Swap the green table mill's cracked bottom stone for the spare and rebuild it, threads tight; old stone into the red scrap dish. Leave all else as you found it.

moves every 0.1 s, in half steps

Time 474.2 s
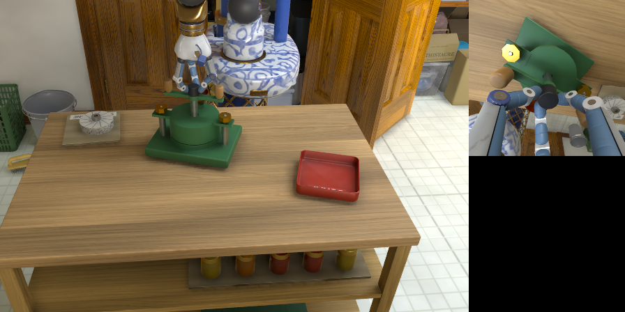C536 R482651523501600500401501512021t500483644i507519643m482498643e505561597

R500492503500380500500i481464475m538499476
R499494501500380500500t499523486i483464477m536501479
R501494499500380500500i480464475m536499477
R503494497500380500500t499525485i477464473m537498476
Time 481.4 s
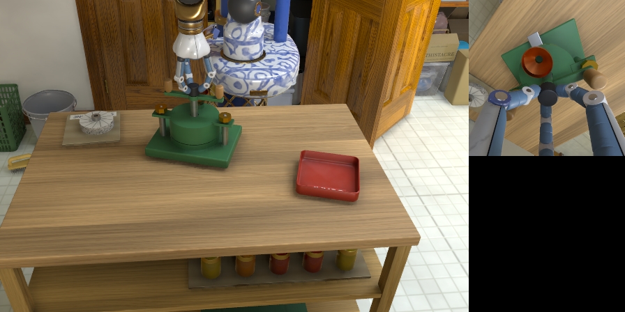C536 R481649523500600500548500412022t500481646i518512646m484507646e495562600

R507500502501382499500
R506500503501382499500
R506500503501382499500
R504500504500382500500
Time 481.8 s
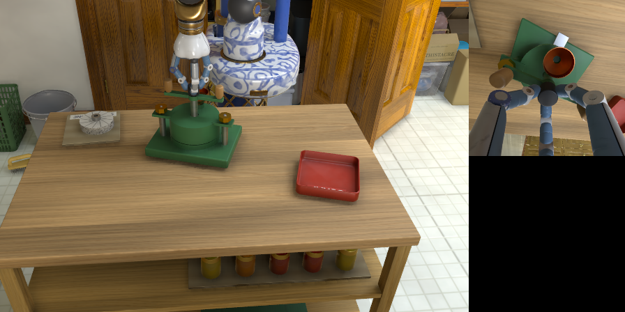C536 R481649522501600500598499480022t500481646i518511646m484507646e491563600

R504500504500380500500e473506509
R504500504501382499500t499513494m520497490
R503500506501386499500t500510495i489490493m515498493
R501500504500402500500t500503499i496497498m505499498
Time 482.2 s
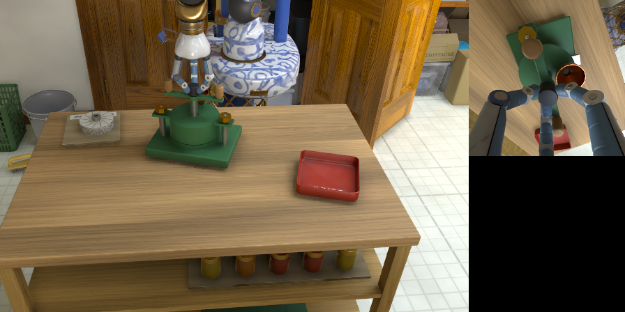C536 R481649522501600500579499561022t500481646i518511646m485507646e486564601

R500500506500426500500t500499500i500501500m499500500
R498500504501460499500t500499500i500501500m498501500
R500502503501486499500t500499500i502501500m499502500
Rt500499500i503501500m499502500
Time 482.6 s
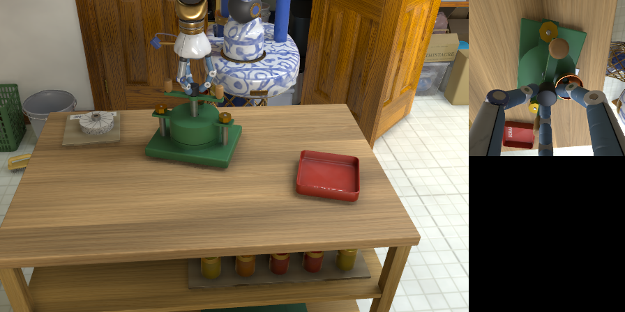C536 R481649523501600500553500585027t500478647i519513646m482508646e484565602

Rt500495500i505502500m495505500
Rt500493500i505502500m493506500
R500500500500504500500
R500498500500532500500t500497500m497503500
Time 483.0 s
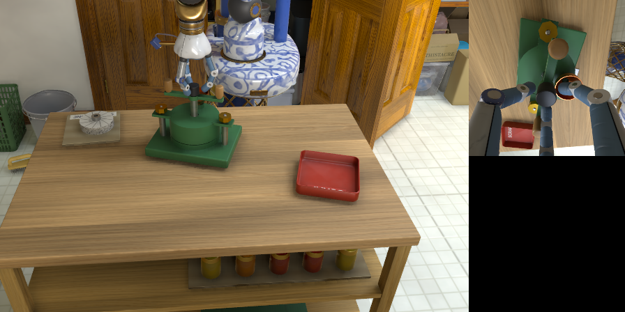C536 R481649523501600500554499584040t500472647i524515646m476513646e484565602

R500498500500564500500m499501500
R500498500500592500500
R500500500500610500500
R501500501500616500500
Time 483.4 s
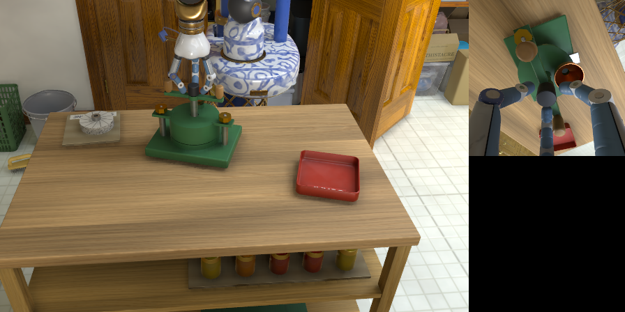C536 R481649523501600500593499537041t500471647i525515646m475514646e488563601

R501500501500618500500
R500498500500618500500
R500498500500616500500
R500498500500618500500
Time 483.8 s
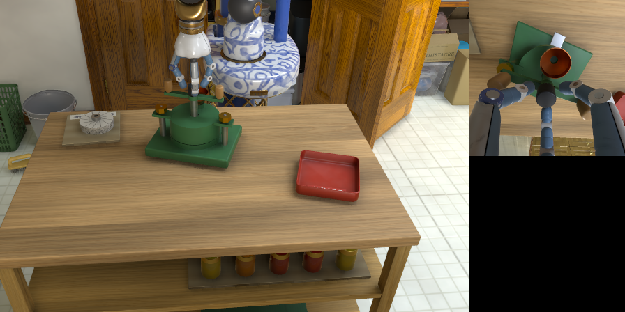C536 R481649523501600500588499453042t500471647i525515646m475514646e493562601

R500500500500618500500
R500500500500618500500
R500500500500618500500
R500498500500618500500
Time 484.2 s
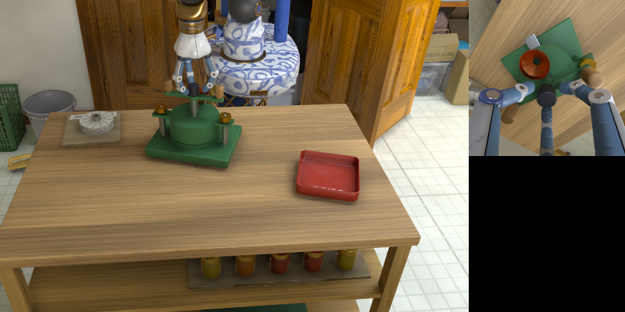C536 R481649523501600500521499402042t500471647i525515646m475514646e497561600

R500498500501618499500
R500500500500618500500
R500500500500618500500
R500500500500618500500e509500498
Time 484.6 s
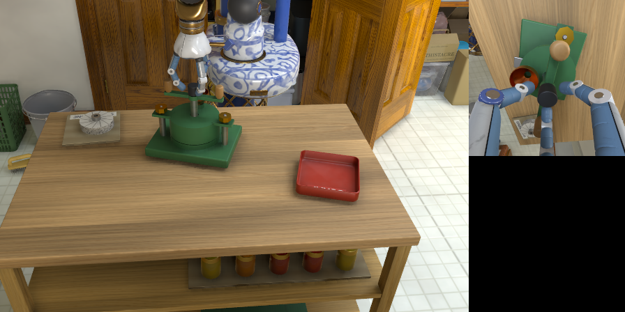C536 R481649523501600500438500422042t500471647i525515646m475514646e501561598

R500500500500616500500
R500500500500618500500
R501498501500618500500
R499498501500618500500
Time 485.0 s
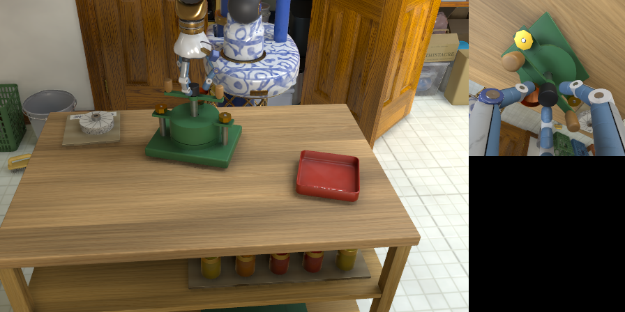C536 R482649523501600500400501497042t500471647i525515646m475514646e504561598

R499500501500618500500t500502500i499499500m502499500
R500500500500616500500t500505500i497498500m504498500
R500500500500616500500t500505500
R500500500500600500500t500505500i497498500m504498500
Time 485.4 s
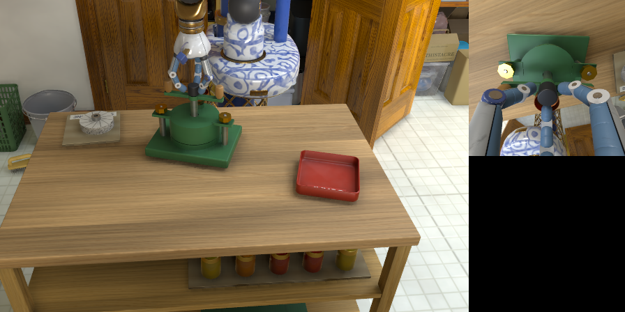C536 R481649523501600500433501574035t500475647i523514646m478513646e507561597

R500500500500574500500t500505500i497498500m504498500
R500500500500542500500t500505500i497498500m504498500
R500500500500516500500t500505500i497498500m504498500
Rt500500499i497498501m504497500
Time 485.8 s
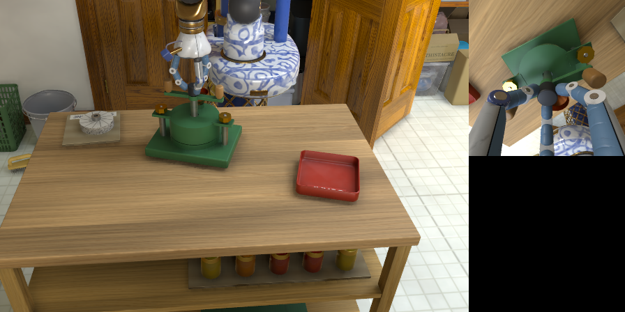C536 R481649523501600500463501593027t500480647i520512646m482511647e509561596

Rt500499499i501500500m502499500
R500500500500496500500t500506497i495497497m506496497
R500500500500468500500t500513496i488493494m512494494
R500500500500436500500i488493494m512493494
